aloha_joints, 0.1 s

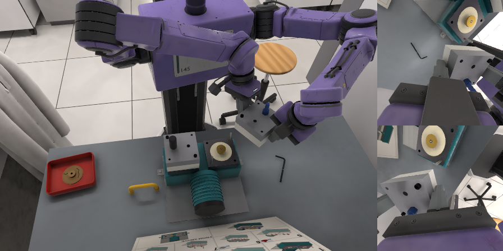R joints 139 12 72 118 -44 -72 4, 347 60 184, 24 11 -96, -89 -37 -27, 0. L joints 112 36 79 95 -19 -115 28, 457 106 189, -25 -10 -96, -89 -36 27, 0. Torso joints 652. Base. Camera 770 -243 807, -56 17 -81, 30 95 -1
[1.958, 0.630, 1.377, 1.661, -0.326, -1.998, 0.491, 0.00, 2.419, 0.204, 1.257, 2.056, -0.761, -1.257, 0.065, 0.00, 0.652, 0.000, 0.000, 0.000]

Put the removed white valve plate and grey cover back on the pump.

[1.911, 0.422, 1.418, 1.528, -0.272, -2.054, 0.379, 0.00, 2.522, 0.239, 1.186, 2.122, -0.760, -1.241, 0.262, 0.00, 0.653, 0.000, 0.000, 0.000]
